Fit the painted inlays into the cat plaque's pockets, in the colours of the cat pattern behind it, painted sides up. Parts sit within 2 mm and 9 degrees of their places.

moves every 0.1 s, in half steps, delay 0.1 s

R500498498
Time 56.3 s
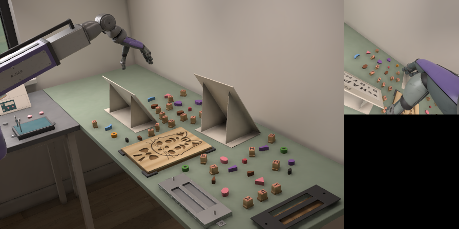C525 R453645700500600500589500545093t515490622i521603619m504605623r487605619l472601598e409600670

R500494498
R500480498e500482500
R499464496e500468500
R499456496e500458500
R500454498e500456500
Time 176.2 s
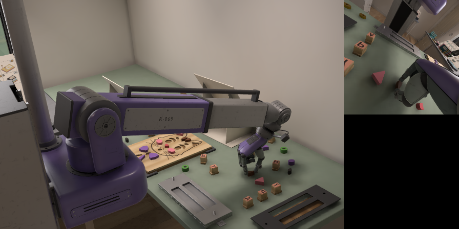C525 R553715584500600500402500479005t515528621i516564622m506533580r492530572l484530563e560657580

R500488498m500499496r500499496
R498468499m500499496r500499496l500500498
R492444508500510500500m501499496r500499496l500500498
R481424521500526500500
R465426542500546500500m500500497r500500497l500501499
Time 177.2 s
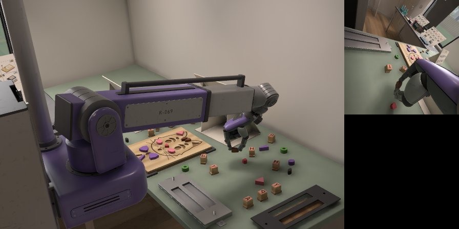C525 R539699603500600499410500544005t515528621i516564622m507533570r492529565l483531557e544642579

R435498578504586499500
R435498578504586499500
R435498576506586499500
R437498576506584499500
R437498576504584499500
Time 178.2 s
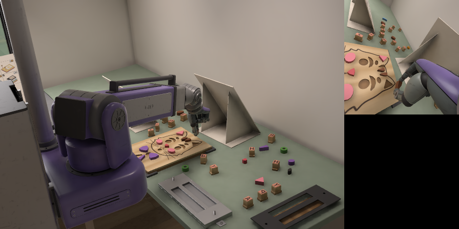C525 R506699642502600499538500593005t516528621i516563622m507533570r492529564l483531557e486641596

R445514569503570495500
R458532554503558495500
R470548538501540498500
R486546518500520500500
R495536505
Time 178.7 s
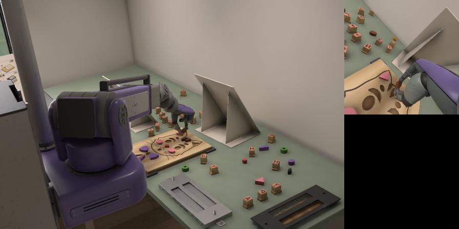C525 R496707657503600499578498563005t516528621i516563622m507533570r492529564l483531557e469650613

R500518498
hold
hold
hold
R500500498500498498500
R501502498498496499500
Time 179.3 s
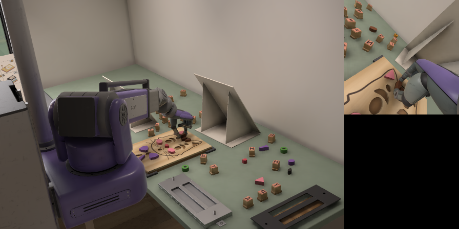C525 R495710657503600499578498562005t516528621i516563622m507533570r492529564l483531557e469652614

R501506498
R501508498
R500506498
hold
hold
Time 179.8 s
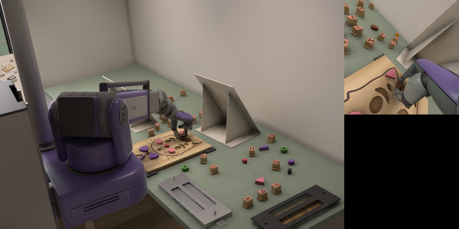C525 R495712657504600498577498563005t516529621i516564622m507533570r492529564l483531557e469653614

hold
Rt500505499i500494499r500500499
Rt500499500i500499500r500500501l501500500
Ri500501500r499500500l499500500
Rt500499500r500500499l499500500
Ri500501500r500500499l500500501
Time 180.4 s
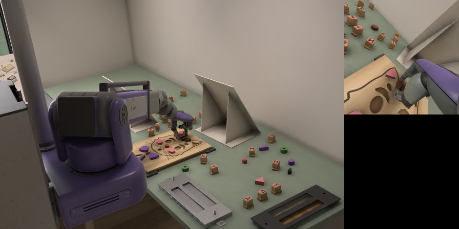C525 R495712657504600498577498563007t516527622i516565623m507533570r492529565l483531556e469653614

R501494498t500499500l501500500
R501478498t500497500i500502500
R507458494500502500500t500498500
R527442477500508500500t500497500i500503500m500500504r500500503l500500502
R553440456502516500500i500503500m500501506l500501506
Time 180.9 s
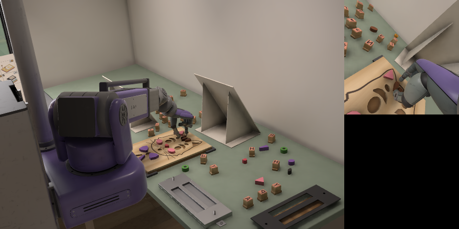C525 R497706656504600498578498563010t516525622i516567622m507533570r492529564l483531556e471647612

R578456433502524500500i500503500m499502511r499501509l500501510
R593476421500530500500i500503500m500501505l500500506
R601490417500530500500i499502500m500500507r499501504l500499506
R605496416502530500500m500501506r500501503l500501506
R607498417502532500500m499502506r500501503
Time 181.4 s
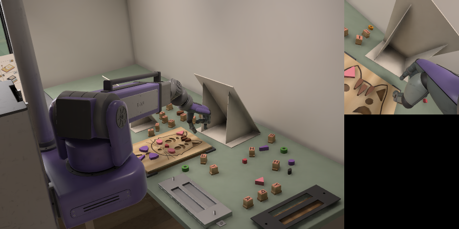C525 R519698638503600499590498543015t515523622i515572623m507534582r492530574l482531566e487641599

R610500421500532500500m500501503r500501503l500501502
R614498428500530502500m500501502l500501502
R617498433502528501500m500501501
R618498437502528500500
R621498439500530498500
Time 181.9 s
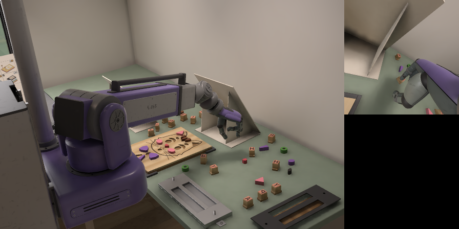C525 R548698619500600500598500517016t515523622i515572623m506536586r492531578l482532570e510641589

R621498441500532500500
R619500441500534500500
R619504441500534498500
R611512443500534498500
R593524452500528498500
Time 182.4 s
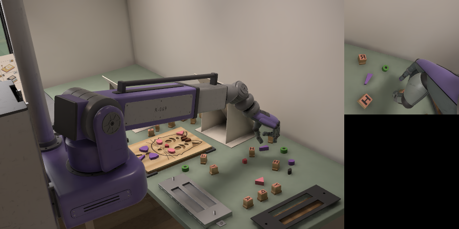C525 R579699603500600501599500488016t515523622i515572623m506536586r492531578l482532570e536642585

R571534463498522499500
R542536479
R518532491500504498500
R503518497
hold
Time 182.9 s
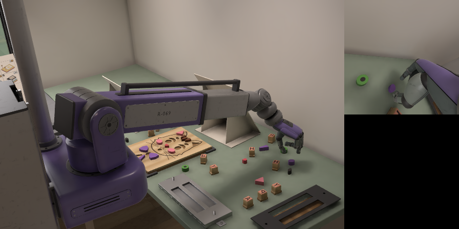C525 R592707597500600500597500475016t515523622i515572623m506536586r492531578l482532570e546650585

hold
hold
R500516498500498500500
R500534498500496500500
R500538498500496500500
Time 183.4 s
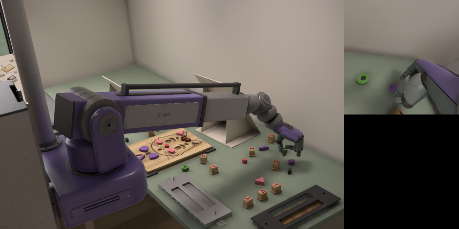C525 R592711597500600500597500477016t515523622i515572623m506536586r492531578l482532570e546653584

R500532498
R500520498
hold
hold
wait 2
Rt499501500i500501500
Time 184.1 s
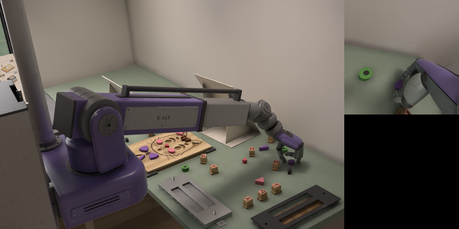C525 R592716597500600500597500478016t515523622i515572623m506536586r492531578l482532570e546657584

Rt499504500i500498500
Rt499508500i500494500
Rt500504501i501491500
Rt501503501
Rt500503500i500498500
Rt500501499i499501500
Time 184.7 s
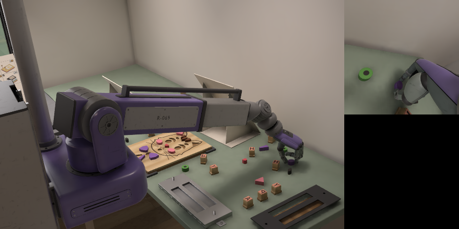C525 R592716597500600500597500478007t515529623i516565623m506536586r492531578l482532570e546657584

Rt500506498i500496499m500500499r500500498l501500499
Rt501509497i501490498m500498496r500499496l501499496
Rt501511497i502488498m500498496l502499496
Rm500498496r500499496l502499496
Rt501511497m500498496r500499496l502500496
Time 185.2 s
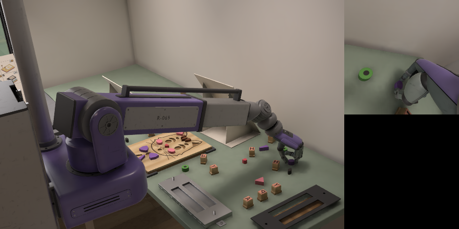C525 R592716597500600500597500478004t515530622i516563622m506534582r492530574l483531566e546657584

Rt501513496i501489497m500499496r500499496l501499496
Rm500499496r500499496l501499496
Rm500499496r500499496l500499496
R500494498m500499496r500499496
R498478499m500499496r500499496
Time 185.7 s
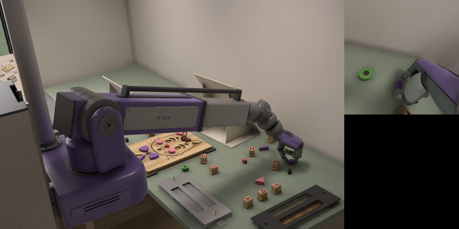C525 R592715597500600500597500478002t514531622i516564622m506532576r492529569l483530559e546657584

R494458500t502512496m500499496r500499496l500501498
R474434504500498500500
R447424511500494500500m500500497r500500497
R412436520500492500500
R389462526500490500500
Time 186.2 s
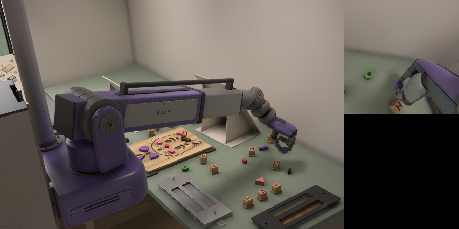C525 R582701600500600500598499481002t515531622i516564622m507532572r492528565l483531557e536644585

R375480529500488500500m500501498r500501498
R372492530500486500500
R370498531500486500500
R370500531500488500500
R372500530498488500500
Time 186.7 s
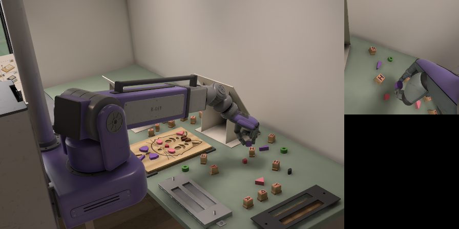C525 R549698608502600500600498492002t515531622i516564622m507533570r492529564l483531557e506642587

R372500530498486500500
R370500531500486502500
R370500531500488502500
R372500530500488502500
R372502530500488502500
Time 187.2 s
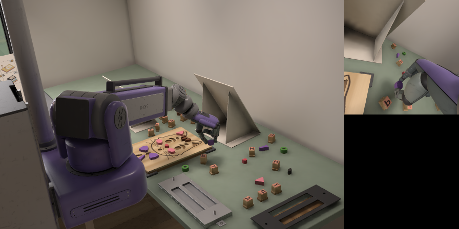C525 R515698617503600499600497503002t515531622i516564622m507533570r492529564l483531557e477641590

R370502531500486502500
R370500533498486500500
R372500530498488500500
R372502532500488502500
R375510529500488502500
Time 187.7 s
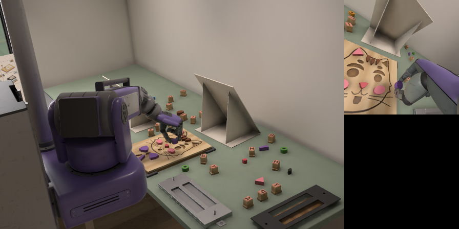C525 R481698625505600499599496515002t515531622i516564622m507533570r492529564l483531557e450641594

R383518527500488502500
R409536523500490502500
R438550516500492502500
R469548508
R490536502
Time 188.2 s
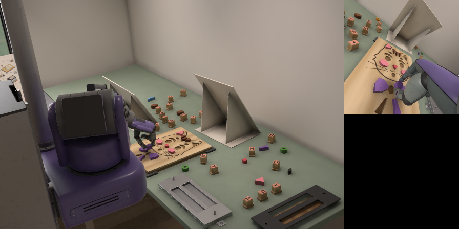C525 R461708630505600500597495522002t515531622i516564622m507533570r492529564l483531557e434649597

R500520500
hold
hold
hold
R500498498498500500500
R498500499497500503500
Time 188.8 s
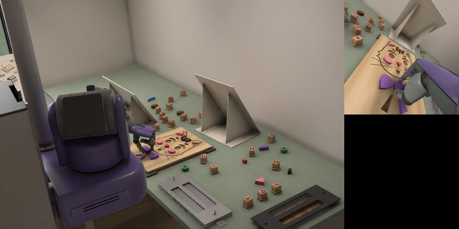C525 R460710630504600499597496522002t515531622i516564622m507533570r492529564l483531557e434651598

R498504500497500503500
R500508500
R502508500
hold
hold
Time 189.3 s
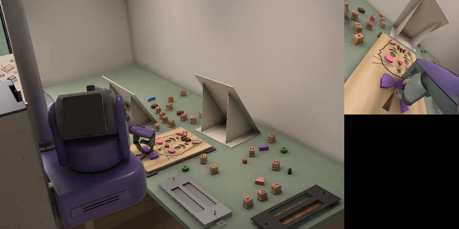C525 R460712630503600498597498522002t515531621i516564622m507533570r492529564l483531557e434652599

R503498497
R505496497499502502500
hold
R502496500
hold
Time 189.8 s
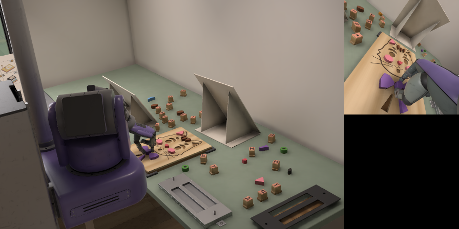C525 R460711630502600497598499521002t515531621i516564622m507533570r492529564l483531557e435651599

hold
R501498498504500499500
R501500498506498499500
R501502498
R501504498
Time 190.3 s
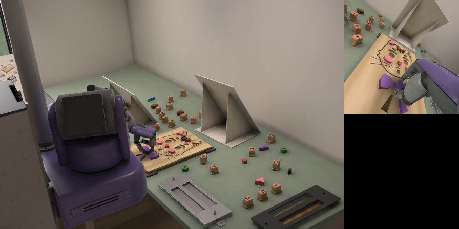C525 R461711630503600499597498522002t515531621i516564622m507533570r492529564l483531557e435652597

hold
Rt501511497i502488497
R501500498
hold
hold
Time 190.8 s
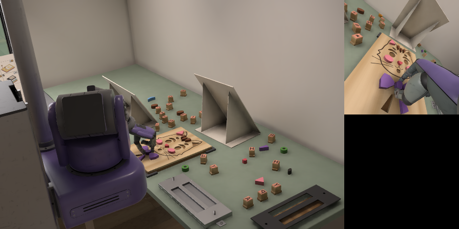C525 R461712630503600499597498522003t515530622i516563622m507533570r492529564l483531557e435652597

hold
Rt501506498i501494499
Rt500501500i500501500r500500501
Rt500499500r500500501
Rt500499500r500500499
Rt500499500i500501500r500500499
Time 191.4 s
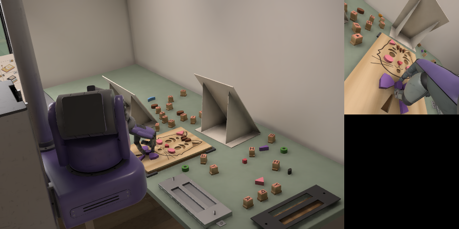C525 R461712630503600499597498522005t515529622i516565622m507533570r493529565l483531557e435652597

R500496500t500499500
R500478500t500497500i500503500
R495458505i500502500
R480442528500496500500t500496500i499503500m500500503r499500503l500500502
R461440557500492502500i499503501m500501510l500500509
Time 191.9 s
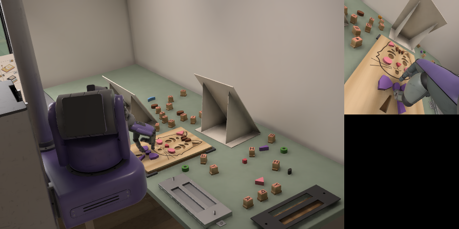C525 R460706631503600499597498523009t514526622i516568622m507533570r493529565l483531557e434646599

R443456585500490502500m500501507r499502509l500500506
R431478602500488502500m500502510l500500506
R426496607500486502500i500501500m500502507r500502506l500502507
R429506602503486503500m499502507r500501503
R441520585503488503500r500501503l500501505
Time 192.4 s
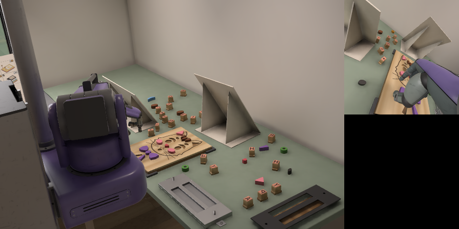C525 R443699655501600499595499532014t514524622i515571623m507535583r492531576l482531567e420643621

R455530565502492501500m500501502l500501502
R473536540m500501501l500500502
R489532515500498502500
R500518500500498502500l500500501
hold
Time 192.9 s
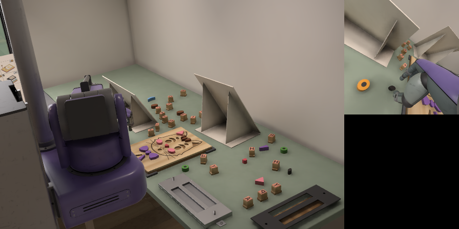C525 R435707668500600499593500537015t514524622i515571623m506536586r492532578l482532570e415650630

hold
hold
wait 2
R502500500
hold
R502498500
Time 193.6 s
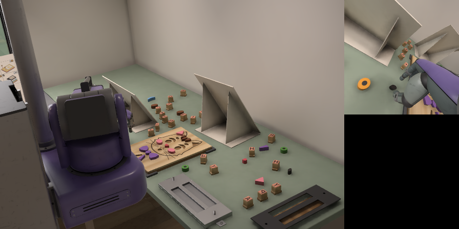C525 R435707668500600500593500538015t514524622i515571623m506536586r492532578l482532570e415650630

hold
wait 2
R500516500t501501500i500496500
R500532500t501506499i501492499m500499499r500499499l500500499
R500538500t501502500i500498500m500500501l500501500
R501534498t500502500m500500501
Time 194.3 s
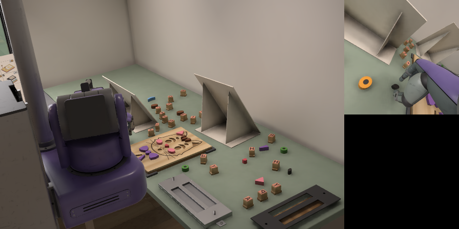C525 R435713668500600500593500538009t515527622i516566623m506536586r492531578l482532570e415654630

R501520498
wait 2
Rt500501500i500497500
Rt500505500i501494499
Rt500508500i501494499
Rt500504500i500497500
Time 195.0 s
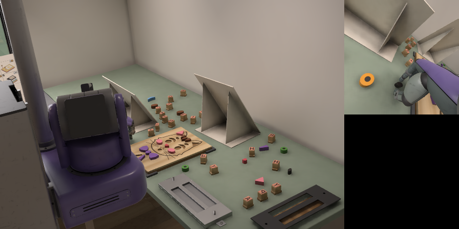C525 R435715668500600500593500538005t515530622i516564622m506536587r492531578l482533570e415657630

Rt500504500i500496499
Rt500504500i501496499
Ri501496499
Rt500501499i499505501m500500499
Rt501505497i499500500m500499497r500500498l501499498
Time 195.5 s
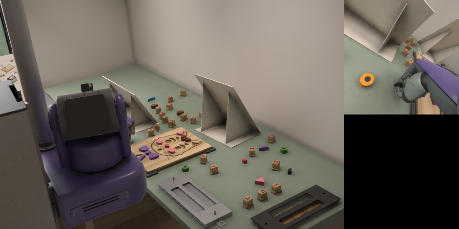C525 R435715668500600500593500538000t515535622i517560622m506536587r492531578l482533570e415657630

Rt501509496i501494499m500498496r500499496l502499496
Rt501510496i502491498m500498496r500499496
Rt500508497i501492498m501498496r500499496l502499496
Rt501510497i501491497m501498496r500499496l501499496
Ri501491498m500499496r500499496l501499496
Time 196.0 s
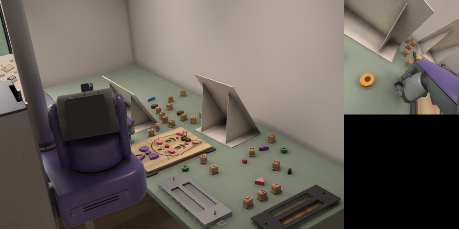C525 R435715668500600500593500538000t516538620i516561622m507534582r492530573l483531565e415657630

Rm500499496r500499496l501499496
R501496498m500499496r500499496l501500496
R501478498t501510497i502489497m500499496r500499496
R505456497500498500500m500499496r500499496
R526434489502496500500t501511496m500499496r500500496l500501498
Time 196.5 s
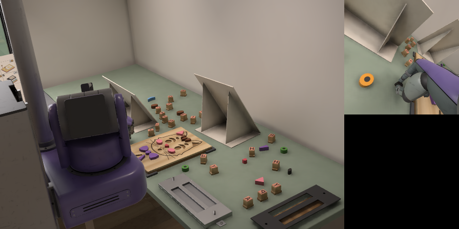C525 R435713668500600500593500538000t516539621i516561622m507532576r492528568l484530559e416653630

R552426479502494500500
R584438464501492498500m500500497
R611462456501490496500r500500497
R622482451501490496500
R624494450501490496500m500501498
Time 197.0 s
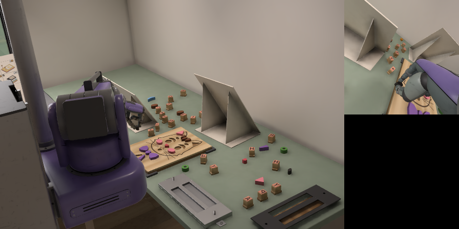C525 R455699660502600501590498544000t515539621i517561622m507532571r492528565l483531557e436642618

R621498449503490495500
R621500449503488495500
R621508449501488496500
R614518455501490498500
R590534465503492497500
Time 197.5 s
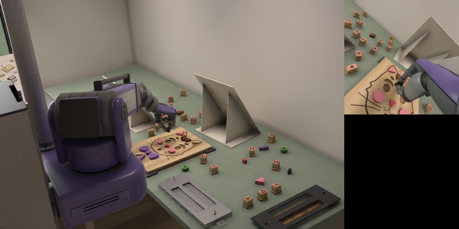C525 R487700647504600502584495553000t515539621i517561622m507533570r492528564l483531556e462644603

R560546475
R530546486501498498500t503511496r499501499
R511538493
R500520498
hold
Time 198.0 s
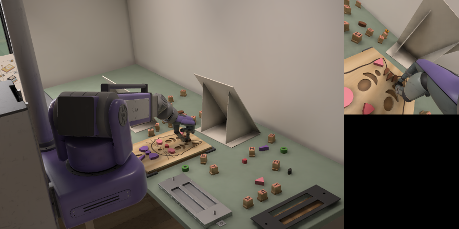C525 R498710643505600504583493556000t517539621i517561622m507533570r492529564l483531556e468652599

hold
hold
R501500498498498499500
R501502498496496499500
R501504498496496499500
